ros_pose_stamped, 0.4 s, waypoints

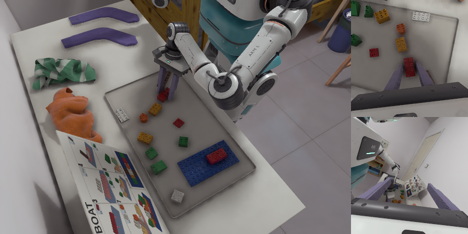R 347 -195 396, 21 97 -7, 91 -17 38, 128. L 378 59 24, 28 12 -95, 39 -92 0, 46. Base. Camera 668 667 814, -28 -50 -82, -88 48 0
right_pose: {position: {x: 0.3468, y: -0.1946, z: 0.3957}, orientation: {x: -0.471, y: -0.560, z: -0.603, w: 0.318}}
right_gripper: {position: 0.1280}
left_pose: {position: {x: 0.3778, y: 0.0587, z: 0.0238}, orientation: {x: -0.969, y: -0.194, z: -0.151, w: 0.031}}
left_gripper: {position: 0.0463}
base: {forward: 0.0000, left: 0.0000, turn_left: 0.000}

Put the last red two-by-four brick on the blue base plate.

right_pose: {position: {x: 0.3467, y: -0.1945, z: 0.3959}, orientation: {x: -0.471, y: -0.560, z: -0.603, w: 0.318}}
left_pose: {position: {x: 0.3781, y: 0.0587, z: 0.0239}, orientation: {x: -0.969, y: -0.194, z: -0.151, w: 0.031}}
left_gripper: {position: 0.0077}
